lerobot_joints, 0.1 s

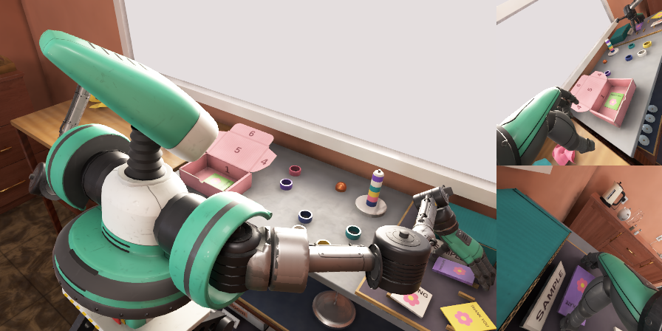R joints 93 53 -98 61 51 -84 105, 592 -542 825, 1 -8 -100, 0 -100 8, 96, tips 15 -19 120, 21 112 121, 4 112 122, -13 112 119, -28 109 99. L joints 0 52 55 121 97 -94 -23, 379 403 1043, 22 -15 -96, -79 56 -27, 55, tips 15 1 125, 15 -94 126, 6 -44 75, -10 -40 66, -22 -39 59. Torso joints 202. Base. Camera -261 -506 1590, 65 52 -56, 62 -78 0
{"right_j1.pos": 93.0, "right_j2.pos": 53.2, "right_j3.pos": -97.9, "right_j4.pos": 61.2, "right_j5.pos": 51.3, "right_j6.pos": -84.3, "right_j7.pos": 105.2, "right_grip.pos": 100, "right_thumb_x.pos": 15.2, "right_thumb_y.pos": -18.6, "right_thumb_z.pos": 119.5, "right_index_x.pos": 21.3, "right_index_y.pos": 111.7, "right_index_z.pos": 120.8, "right_middle_x.pos": 3.9, "right_middle_y.pos": 111.7, "right_middle_z.pos": 122.3, "right_ring_x.pos": -12.8, "right_ring_y.pos": 112.3, "right_ring_z.pos": 118.9, "right_little_x.pos": -28.3, "right_little_y.pos": 109.3, "right_little_z.pos": 99.0, "left_j1.pos": -0.5, "left_j2.pos": 52.5, "left_j3.pos": 55.5, "left_j4.pos": 121.1, "left_j5.pos": 97.0, "left_j6.pos": -93.8, "left_j7.pos": -22.9, "left_grip.pos": 57, "left_thumb_x.pos": 14.9, "left_thumb_y.pos": 1.1, "left_thumb_z.pos": 124.6, "left_index_x.pos": 15.2, "left_index_y.pos": -93.8, "left_index_z.pos": 125.5, "left_middle_x.pos": 6.1, "left_middle_y.pos": -43.8, "left_middle_z.pos": 74.7, "left_ring_x.pos": -9.8, "left_ring_y.pos": -40.2, "left_ring_z.pos": 66.1, "left_little_x.pos": -21.7, "left_little_y.pos": -38.6, "left_little_z.pos": 59.1, "t1.pos": 202.0, "forward.pos": 0.0, "left.pos": 0.0, "turn_left.pos": 0.0}

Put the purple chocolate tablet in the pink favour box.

{"right_j1.pos": 92.9, "right_j2.pos": 53.1, "right_j3.pos": -98.0, "right_j4.pos": 61.5, "right_j5.pos": 50.8, "right_j6.pos": -84.7, "right_j7.pos": 105.7, "right_grip.pos": 100, "right_thumb_x.pos": 15.2, "right_thumb_y.pos": -10.6, "right_thumb_z.pos": 123.5, "right_index_x.pos": 21.3, "right_index_y.pos": 103.7, "right_index_z.pos": 124.8, "right_middle_x.pos": 3.9, "right_middle_y.pos": 103.7, "right_middle_z.pos": 125.2, "right_ring_x.pos": -12.8, "right_ring_y.pos": 103.3, "right_ring_z.pos": 121.9, "right_little_x.pos": -28.3, "right_little_y.pos": 99.3, "right_little_z.pos": 105.0, "left_j1.pos": -0.4, "left_j2.pos": 52.6, "left_j3.pos": 55.5, "left_j4.pos": 121.1, "left_j5.pos": 97.0, "left_j6.pos": -93.8, "left_j7.pos": -22.8, "left_grip.pos": 57, "left_thumb_x.pos": 15.0, "left_thumb_y.pos": 0.3, "left_thumb_z.pos": 124.5, "left_index_x.pos": 15.3, "left_index_y.pos": -94.0, "left_index_z.pos": 125.5, "left_middle_x.pos": 6.1, "left_middle_y.pos": -43.8, "left_middle_z.pos": 74.6, "left_ring_x.pos": -9.8, "left_ring_y.pos": -40.1, "left_ring_z.pos": 66.2, "left_little_x.pos": -21.5, "left_little_y.pos": -38.6, "left_little_z.pos": 59.2, "t1.pos": 201.6, "forward.pos": 0.1, "left.pos": -0.1, "turn_left.pos": 0.0}
